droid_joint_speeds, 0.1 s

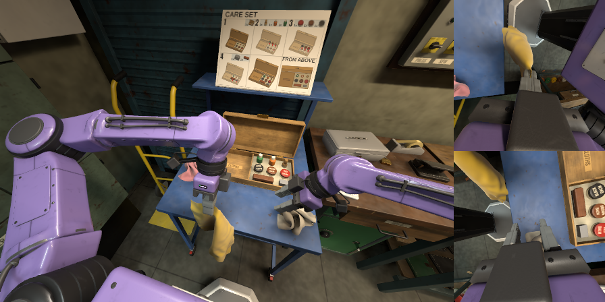R joints 131 51 53 125 -38 -56 -22, 406 -77 960, 0 50 -87, 100 2 1, 43. L joints 119 47 83 126 -9 -115 27, 295 118 1023, -33 0 -94, -94 -1 33, 2. Torso joints 691. Base. Camera 129 23 1411, 69 20 -69, 27 -96 0

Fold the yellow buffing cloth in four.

[0.00, 0.00, 0.00, 0.00, 0.00, 0.00, 0.00, 0.54, -0.01, 0.02, -0.01, -0.01, 0.00, 0.01, -0.04, 1.00, 0.000, 0.000, 0.000, 0.00]
